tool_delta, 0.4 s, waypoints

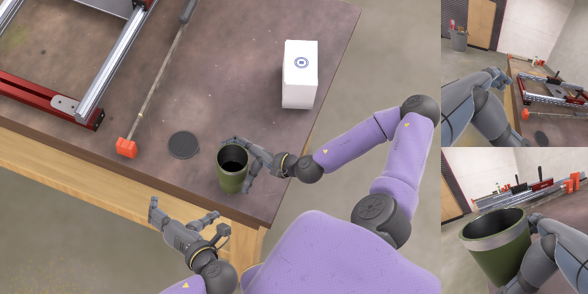R 38 1703 772, -78 57 -27, -35 -4 94, 83, tips 17 -27 94, 26 108 96, 7 108 96. L -71 1416 550, 13 54 83, 98 3 -17, 83, tips 17 24 96, 26 -104 99, 7 -104 99. Camera 1794, 0 90 44, 100 0 0

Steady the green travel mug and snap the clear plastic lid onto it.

R499500489499499500500t500500500i500500500m500500500 L500500500500500500500t500501500i500499500m500499500
